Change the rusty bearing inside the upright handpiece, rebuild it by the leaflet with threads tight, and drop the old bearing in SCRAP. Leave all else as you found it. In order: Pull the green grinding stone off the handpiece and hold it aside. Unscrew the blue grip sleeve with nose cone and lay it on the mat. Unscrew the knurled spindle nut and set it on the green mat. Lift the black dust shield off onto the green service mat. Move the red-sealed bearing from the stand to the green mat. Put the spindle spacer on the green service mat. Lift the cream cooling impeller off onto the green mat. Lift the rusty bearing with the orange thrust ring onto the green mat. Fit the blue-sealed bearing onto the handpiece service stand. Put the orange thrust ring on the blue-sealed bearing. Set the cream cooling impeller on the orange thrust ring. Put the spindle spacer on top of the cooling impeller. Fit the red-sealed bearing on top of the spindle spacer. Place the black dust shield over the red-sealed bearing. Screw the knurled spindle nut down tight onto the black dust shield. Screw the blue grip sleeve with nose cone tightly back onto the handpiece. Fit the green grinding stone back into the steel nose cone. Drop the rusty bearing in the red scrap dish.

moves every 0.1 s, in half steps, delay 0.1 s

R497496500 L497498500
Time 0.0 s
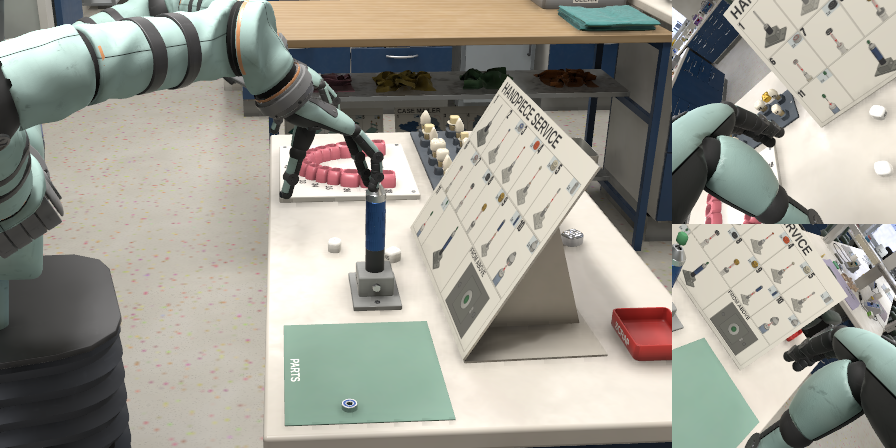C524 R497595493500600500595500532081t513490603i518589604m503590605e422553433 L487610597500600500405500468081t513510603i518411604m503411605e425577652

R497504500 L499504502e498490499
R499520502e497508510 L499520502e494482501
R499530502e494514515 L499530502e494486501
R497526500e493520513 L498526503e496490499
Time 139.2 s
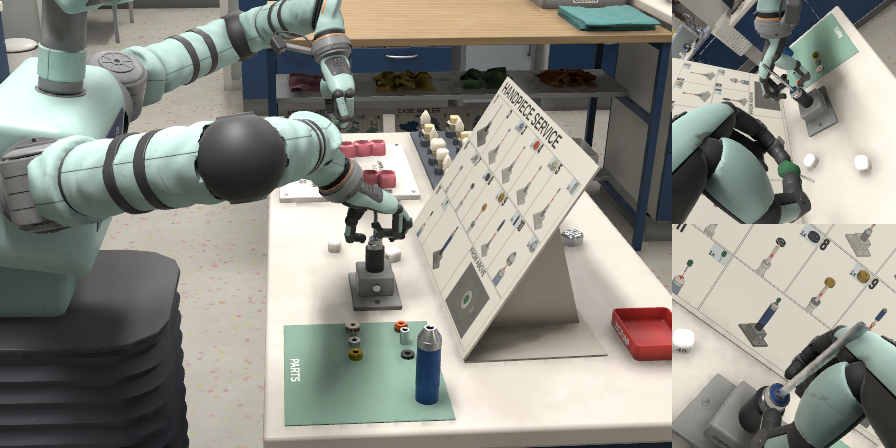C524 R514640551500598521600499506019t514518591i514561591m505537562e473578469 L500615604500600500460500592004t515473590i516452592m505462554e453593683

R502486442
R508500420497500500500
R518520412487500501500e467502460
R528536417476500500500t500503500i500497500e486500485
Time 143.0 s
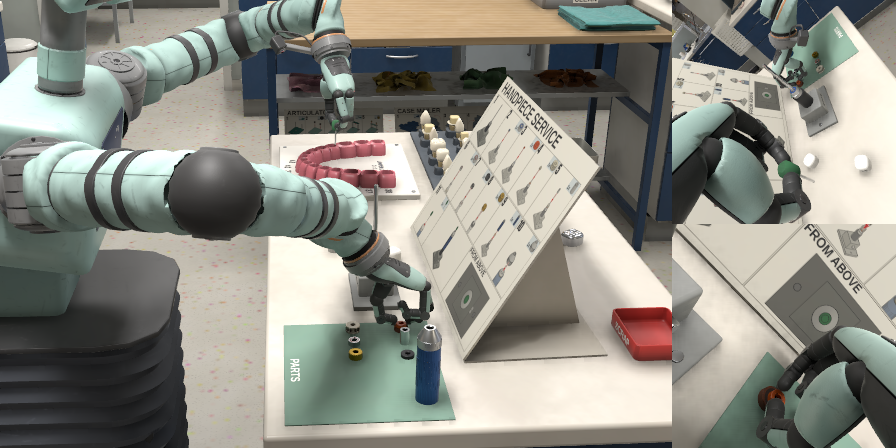C524 R522659523500600500600500506004t515526590i516548592m505536561e468584460 L500615604500600500460500592004t515473590i516452592m505462554e453593683

Rm500500497
hold
Rt500506498i501495497m500500497
R497488500t501508497i502492496
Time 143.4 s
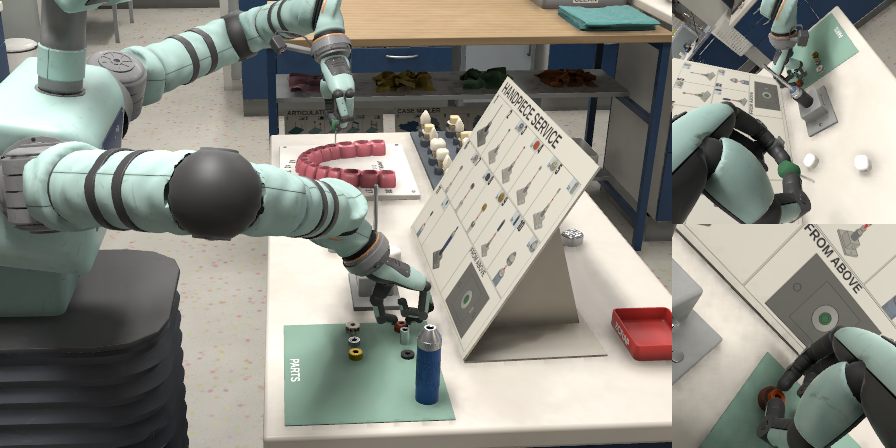C524 R522659523500600500600500506004t514526590i515548592m505536558e468584460 L500615604500600500460500592004t515473590i516452592m505462554e453593683

R497478500t501509496i502491495m500500497
R497464500t501510496
R497448500i501491495m500500498
R495432511m500501498
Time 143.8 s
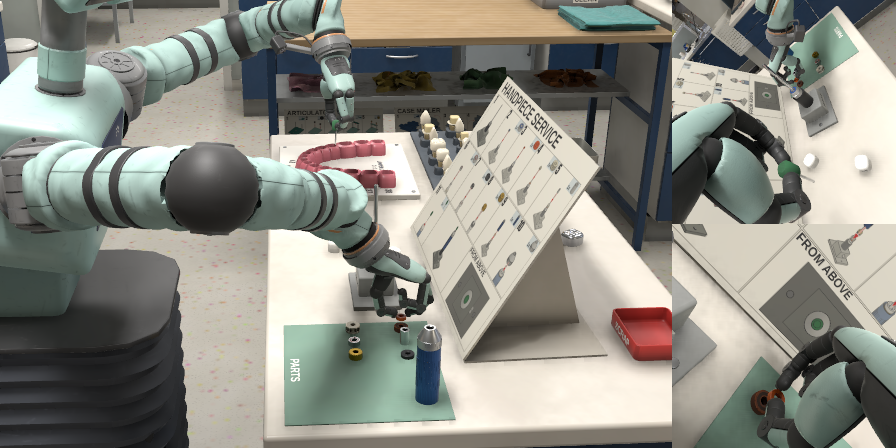C524 R522653523500600500600500506004t514526591i516548592m505537555e466580459 L500615604500600500460500592004t515473590i516452592m505462554e453593683

R492420521
R490412532497500500500
R486408540
R486410544
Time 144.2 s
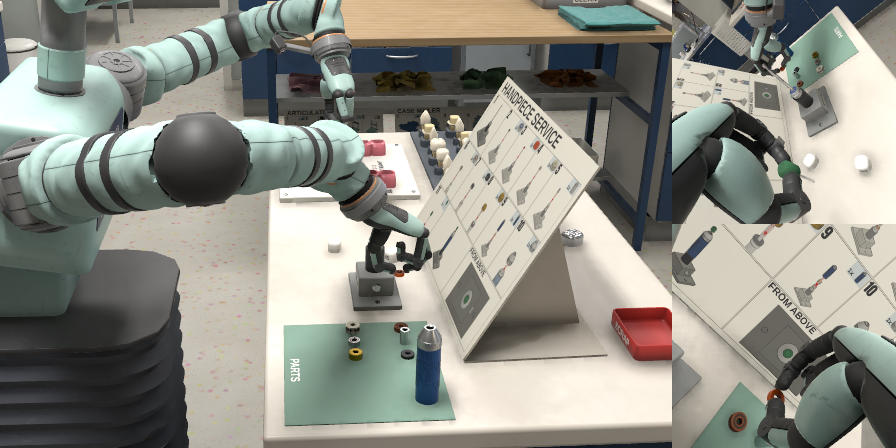C524 R520636529500600499600500506004t514526591i517548592m505537553e465571462 L500615603500600500460500592004t515473590i516452592m505462554e453593683

R485410546
R484418550
R482434556
R480460562
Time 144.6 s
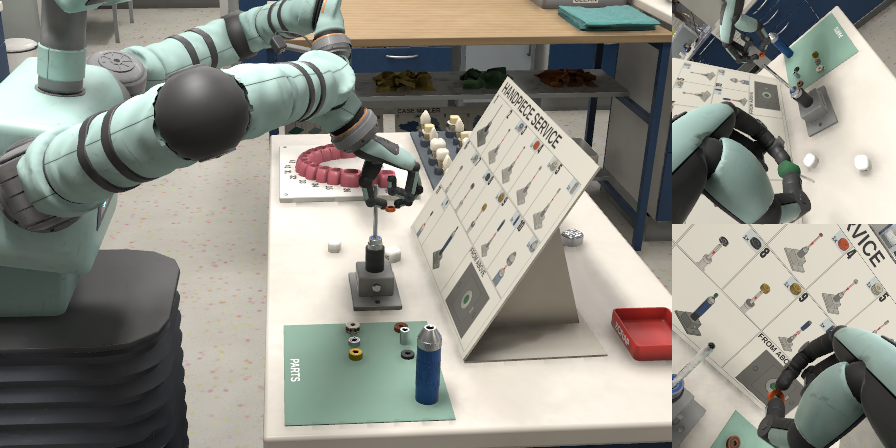C524 R517618540500600499600500506004t514526591i517548592m505537553e466563470 L500615604500600500460500592004t515473590i516452592m505462554e453593683

R480484559
R486502544
R490510525
R493508510
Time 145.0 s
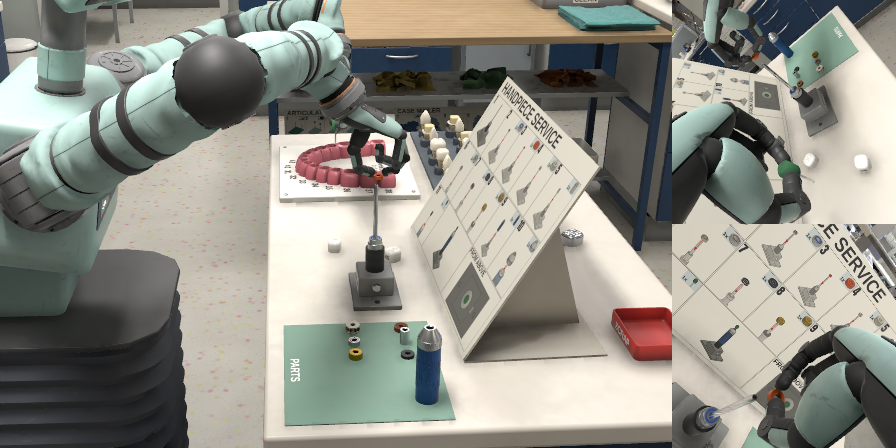C524 R514616551500600499600500506004t514526591i517548592m505537553e470561478 L500615604500600500460500592004t515473590i516452592m505462554e453593682

hold
Rt502510495
hold
R498498499503500500500
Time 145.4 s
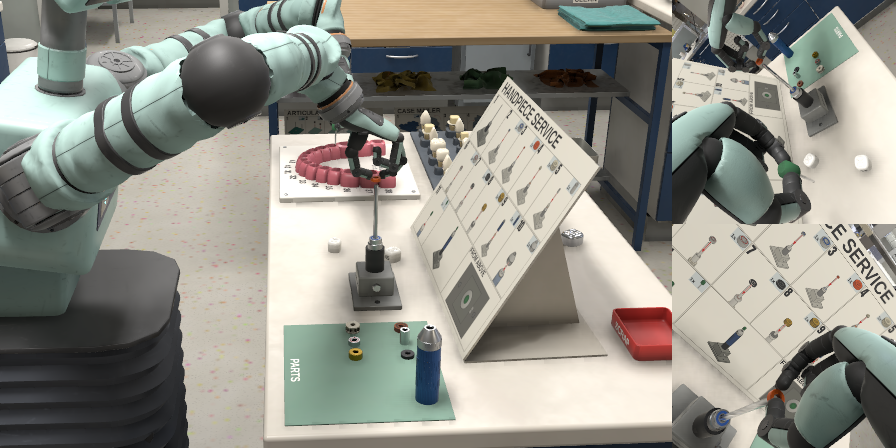C524 R514616552500600499600500506004t514526591i517548592m505537553e470561479 L500615604500600500460500592004t515473590i516452592m505462554e453593683

R498502499506500502500
R500504497508500503500
R500506497
R498506499
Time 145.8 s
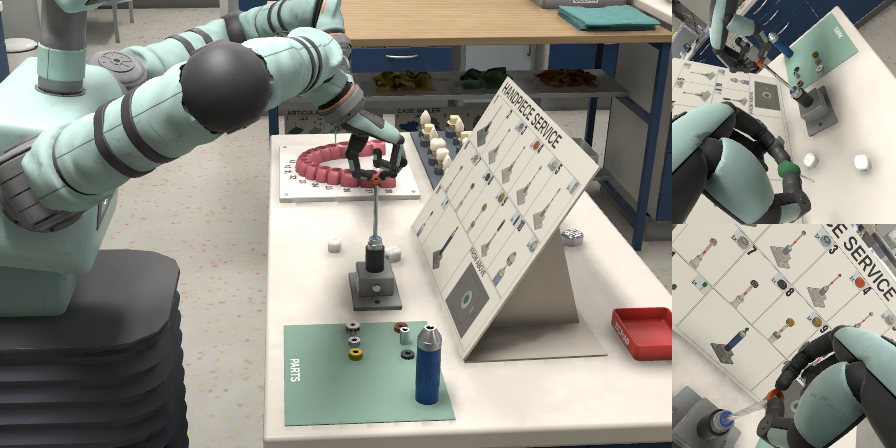C524 R514617552499600503600501506004t515526591i517548592m505537553e470563477 L500615604500600500460500592004t515473590i516452592m505462554e453593683

hold
hold
hold
R498508499503500500500
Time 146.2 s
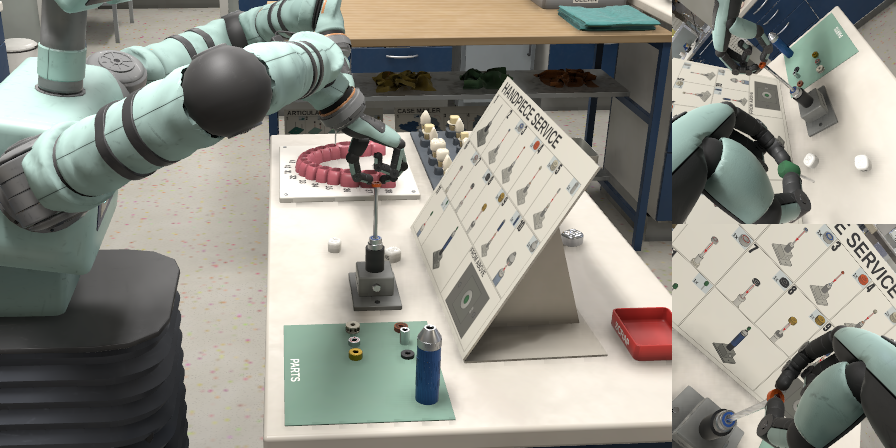C524 R514618552499600503600501506004t515526591i517548592m505537553e470563477 L500615604500600500460500592004t515473590i516452592m505462554e453593683

R498520499507500500500
R500530497514500500500
R498540496519500501500e504534473
R498546496516500502500e507536480
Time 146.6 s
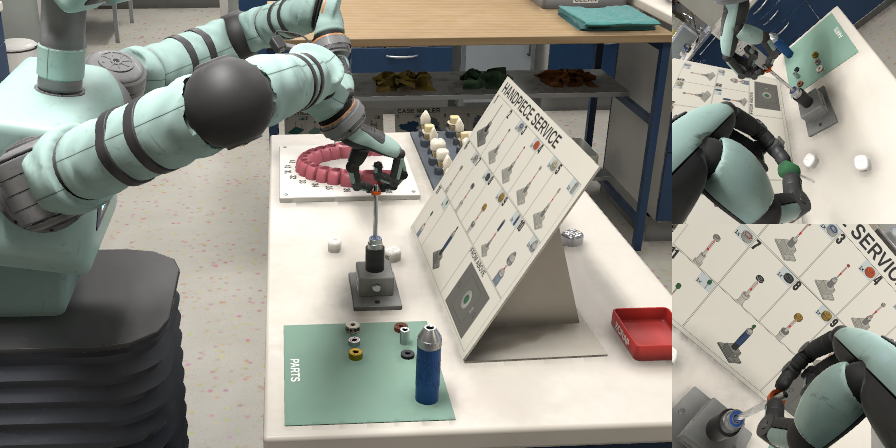C524 R514624552498599511600501506004t515526591i517547592m505537553e471568473 L500615604500600500460500592004t515473590i516452592m505462554e453593683

R498546499512500501500e509534487
R498544499e511528495
R498540499
R497532500
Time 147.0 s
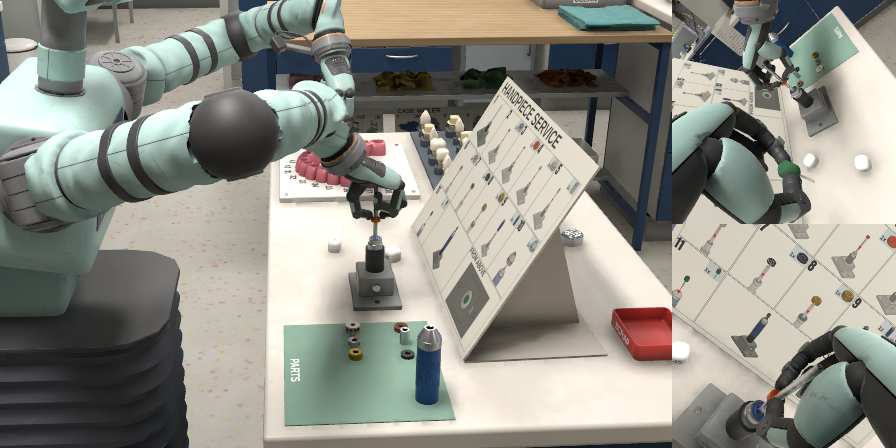C524 R514634552498598518600501506004t515526591i517547592m505537553e473574472 L500615604500600500460500592004t515473590i516452592m505462554e453593683

R497520500t501508496i500493496
Rt501503499i500498499
Rt500499500i500501500
hold
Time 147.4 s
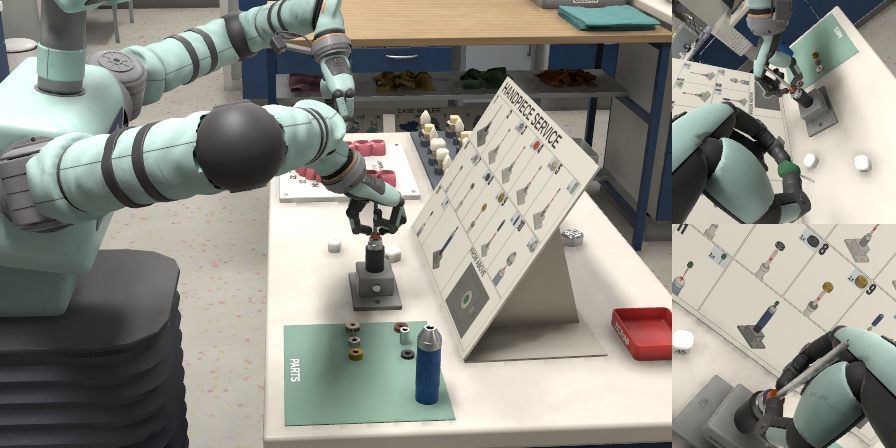C524 R514638552497598519600501506004t516526591i516547592m505537553e474576471 L500615603500600500460500592004t515473590i516452592m505462554e453593682

R499498502t499497500i500503500
Rt499495500i500507500m500499502
Rt499494500i499510500m500500505
Rt499497500i498508500m500499506
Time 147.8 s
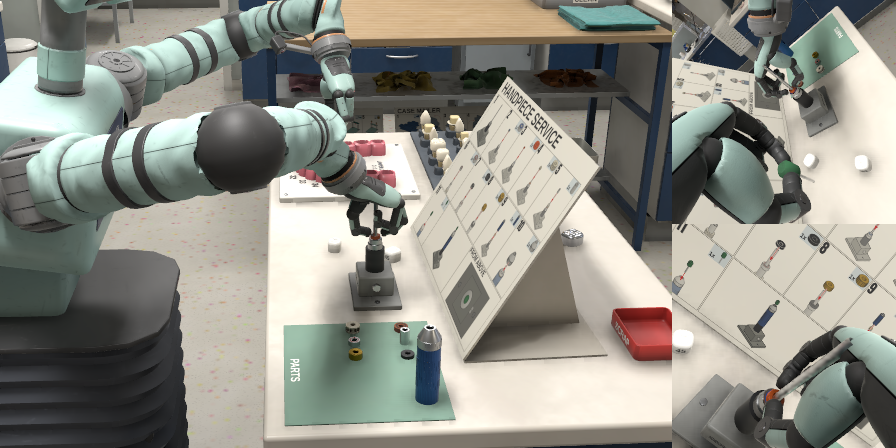C524 R514639552497598519600501506010t515522591i516552592m505537554e474576471 L500615603500600500460500592004t515473590i516452592m505462554e453593683

Rm500499506
Rm500500505
hold
Ri500500499
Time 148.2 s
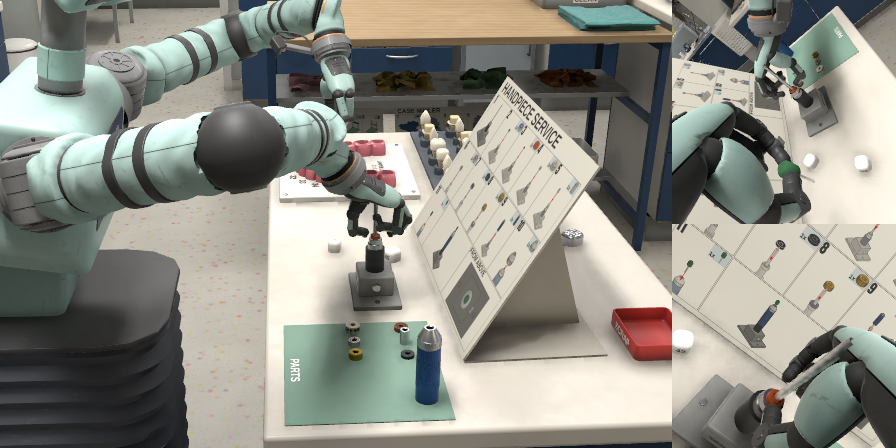C524 R514639552497598519600501506014t514520591i514558592m505536561e474576471 L500615603500600500460500592004t515473590i516452592m505462554e453593683

hold
hold
R498486486
R499480467
R498488437
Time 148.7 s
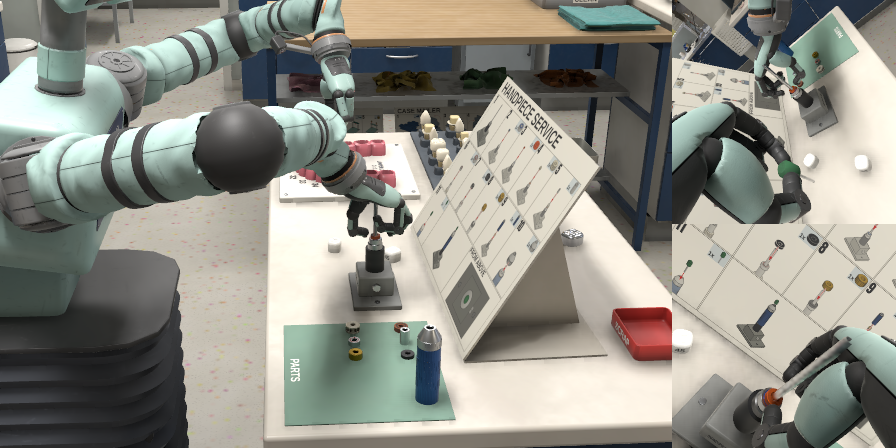C524 R514637550498598518600501506015t514520591i515558591m505537562e472575468 L500615604500600500460500592004t515473590i516452592m505462554e453593683

R491506413500500500500t499497499i499503500
R476532409502500497500
R464554420502500497500i499503500
R461564438502502497500t500499500
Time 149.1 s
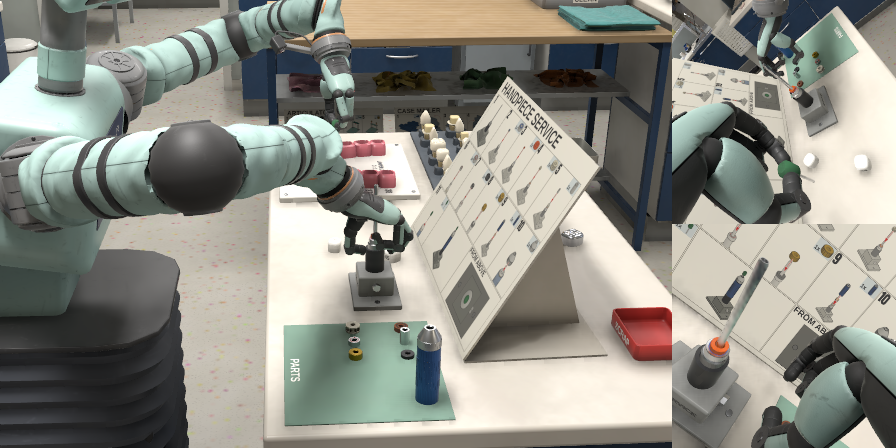C524 R511642532499598519600500506018t513518590i514561591m505537562e460580453 L500615603500600500460500592004t515473590i516452592m505462554e453593683

R465564456504502498500
R477558477
R490548490
R495526497
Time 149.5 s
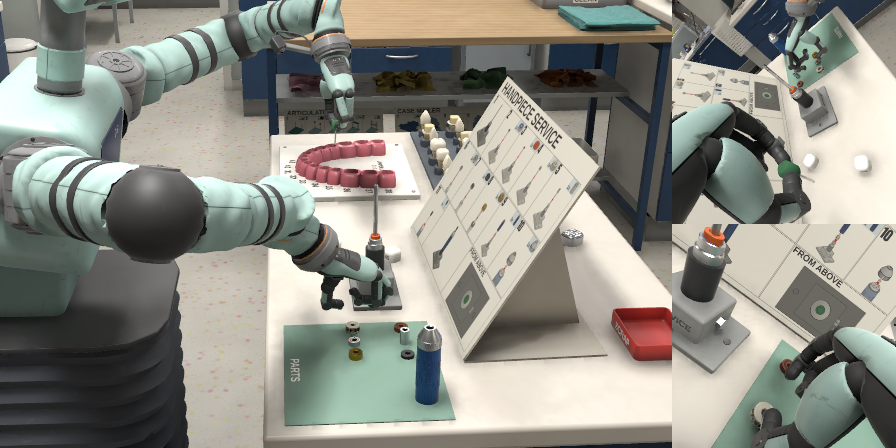C524 R505656524501598521600498506019t513517590i514561591m505537562e456586448 L500615603500600500460500592004t515473590i516452592m505462554e453593683

R497506500
hold
hold
R497504500498500499500
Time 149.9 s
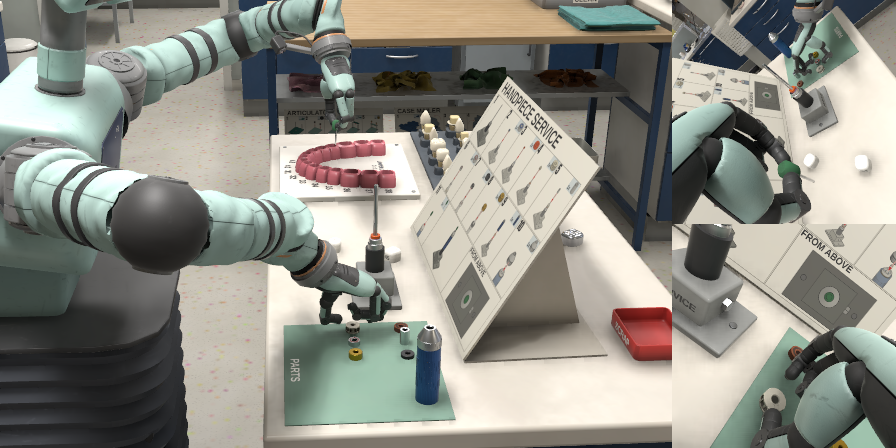C524 R505658524500598521600498506019t513517590i514561591m505537562e457587448 L500615603500600500460500592004t515473590i516452592m505462554e453593683

R499512502
R500512500
R498510499
hold
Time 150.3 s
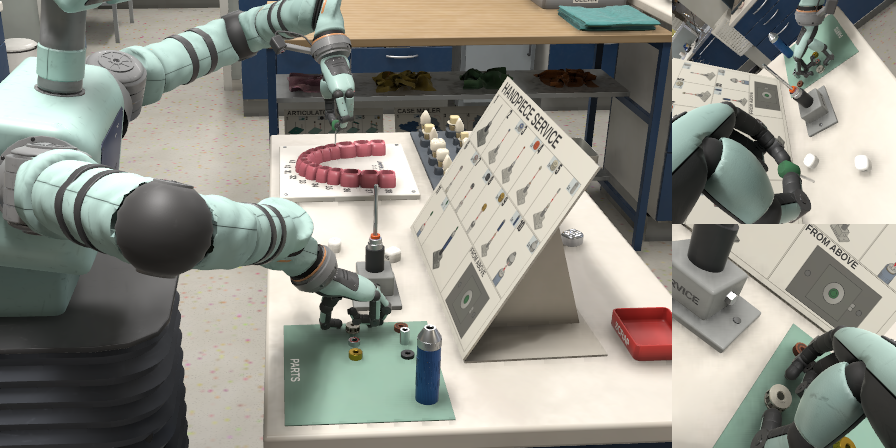C524 R505661524501598521600498506019t513517590i514561591m505537562e458589448 L500615604500600500460500592004t515473590i516452592m505462554e453593682

hold
hold
Rt501505500i501495500
hold
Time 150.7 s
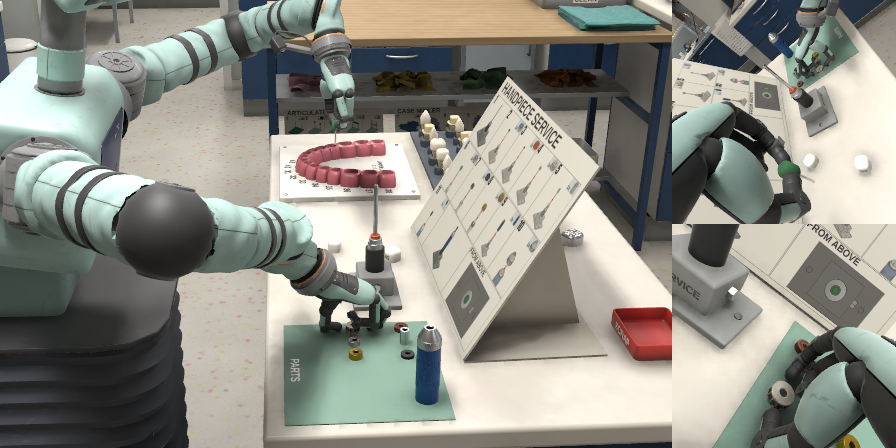C524 R505661524501598521600498506018t514518590i514561591m505537562e458589448 L500615604500600500460500592004t515473590i516452592m505462554e453593683

hold
Ri500495500
Ri500495500
Rt500501500
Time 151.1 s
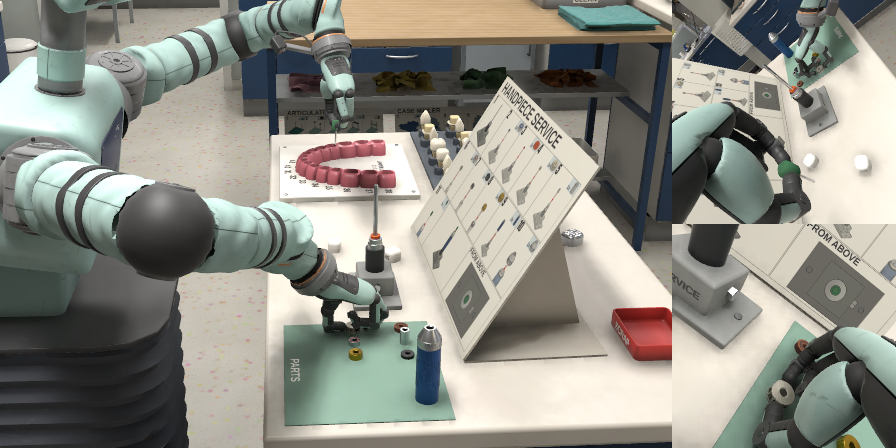C524 R505661524501598521600498506011t514522590i515554591m505537562e458589449 L500615604500600500460500592004t515473590i516452592m505462554e453593682

Rt500503500i500495500
Rt500502500i501495500
Rt500501499i500499499
Rt500502498i500498498m500500497
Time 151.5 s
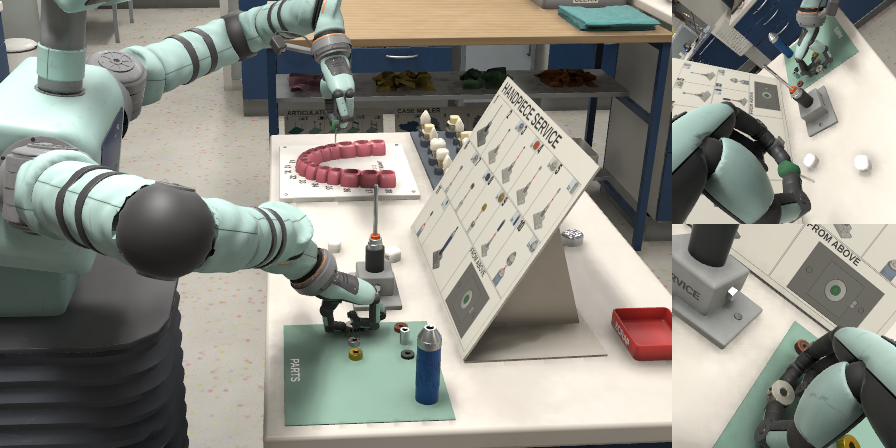C524 R505661524501598521600498506008t514523591i515551592m505537562e458589449 L500615604500600500460500592004t515473590i516452592m505462554e453593682

hold
Rt501504499i501496499
Rm500500497
hold
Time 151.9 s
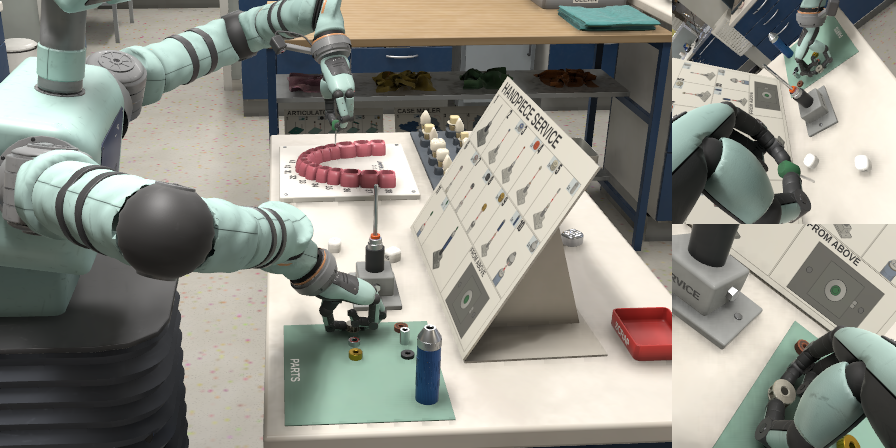C524 R505661524501598521600498506008t515524590i515552592m505537559e458589449 L500615604500600500460500592004t515473590i516452592m505462554e453593682

Rt500503499m500500497
R497492500m500500497
R497484500
R497470500
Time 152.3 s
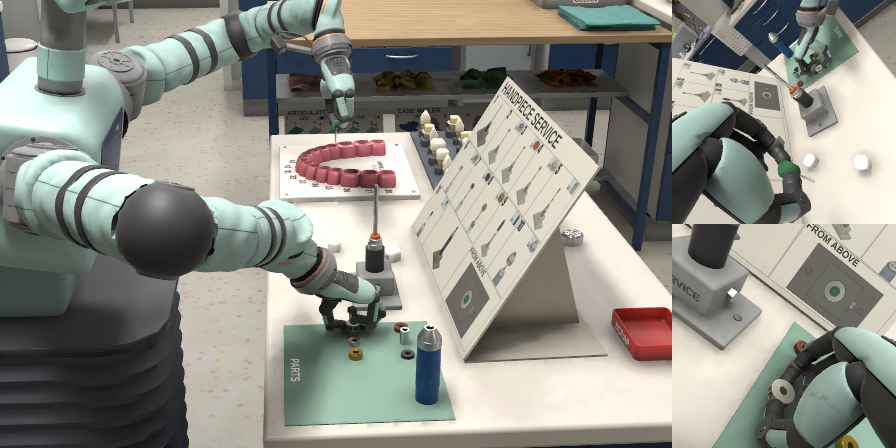C524 R505660524501598521600498506007t515524590i515552592m505537555e457588448 L500615603500600500460500592004t515473590i516452592m505462554e453593682

R499456502e492472501
R500440507
R503424517
R507412527
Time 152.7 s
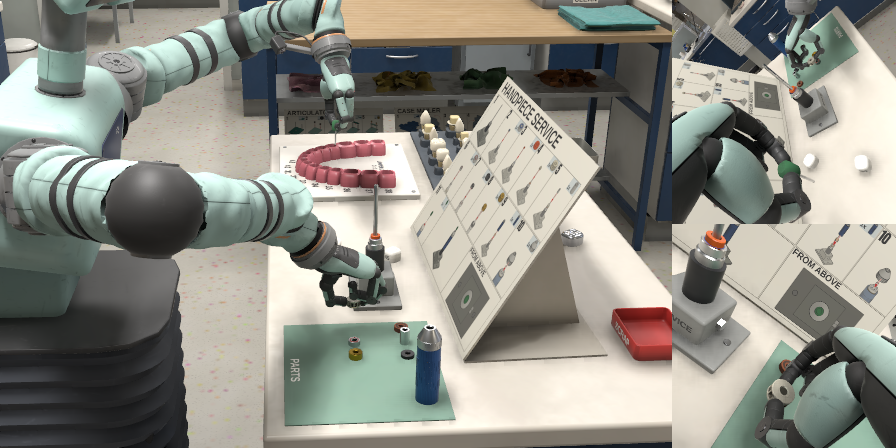C524 R506648525501598521600498506007t515524590i515552592m505537555e455581449 L500615603500600500460500592004t515473590i516452592m505462554e453594683

R510408537
R510408541
R510408544
R511412547500498500500
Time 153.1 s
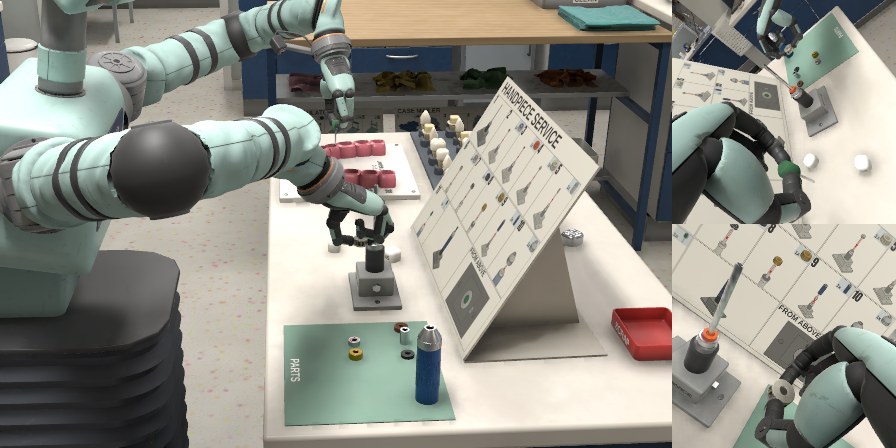C524 R508628534501598521600498505007t515524590i515552592m505537555e458573454 L500615604500600500460500592004t515473590i516452592m505462554e453594682

R513420554e525460547
R515442558
R516472563
R515496555
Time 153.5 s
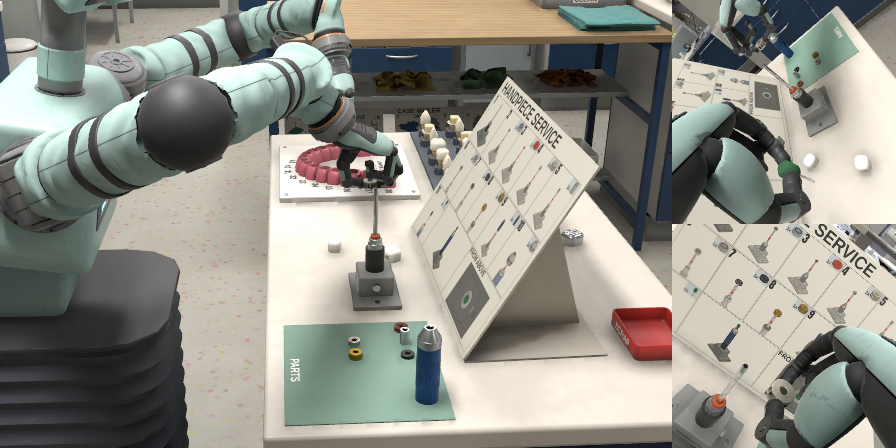C524 R512616547500598520600499506007t515524590i515552592m505537555e464566465 L500615604500600500460500592004t515473590i516452592m505462554e453593682

R509508536
R503508517
hold
R497498498
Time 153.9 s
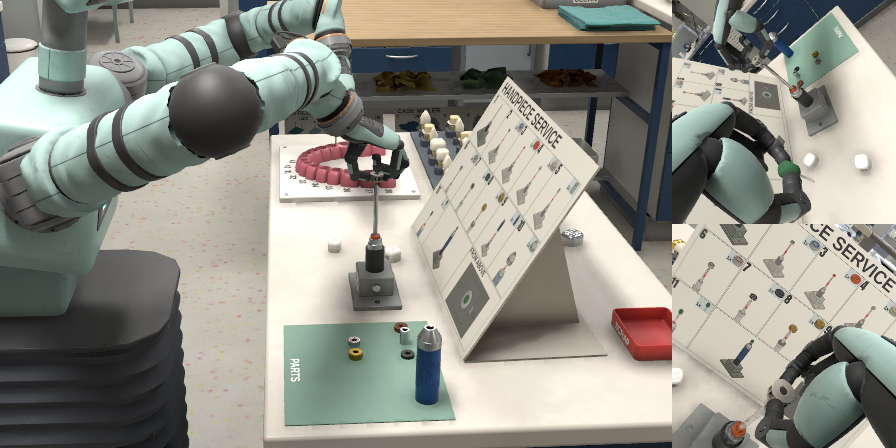C524 R514617552500598520600498506007t515524590i515552592m505537555e468566470 L500615604500600500460500592004t515473590i516452592m505462554e453593683

hold
hold
R498502499
R498506499
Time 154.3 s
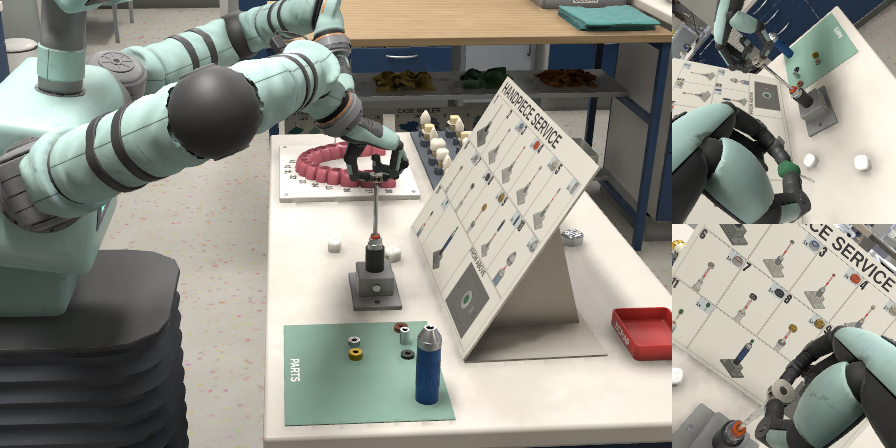C524 R514618552500598521600498506007t515524590i515552592m505537555e468566470 L500615604500600500460500592004t515473590i516452592m505462554e453593683

R497506498i501495497m500501499
R497504498
hold
R497500500
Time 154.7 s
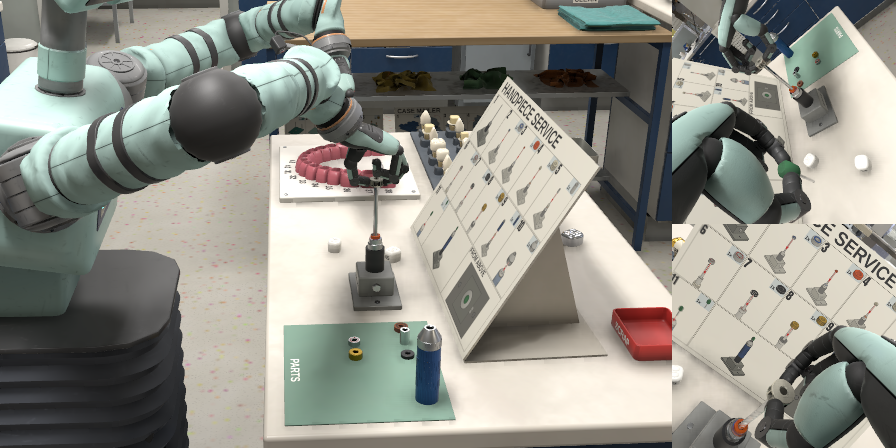C524 R514619552501598521600498506008t515524590i516552592m505538554e468567470 L500615604500600500460500592004t515473590i516452592m505462554e453593683

hold
hold
R498510499
R497524500
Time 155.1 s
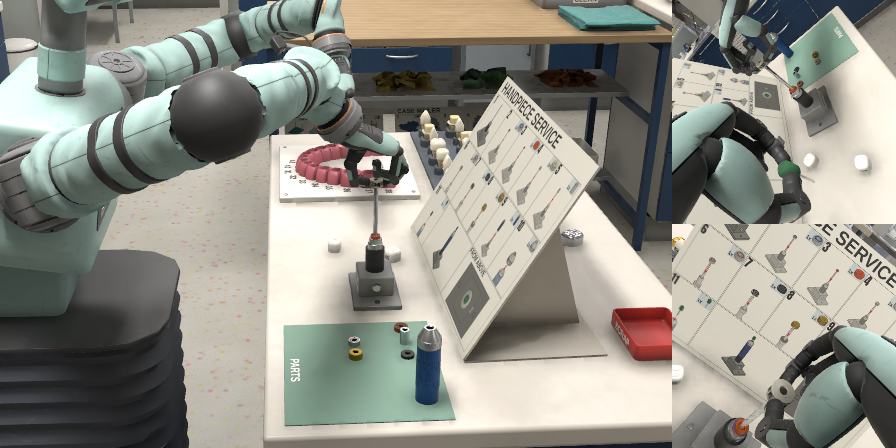C524 R514621552500598521600498506008t515524590i516552592m505538554e469568470 L500615604500600500460500592004t515473590i516452592m505462554e453593683

R497540500
R498550499
R498554499
R497552500
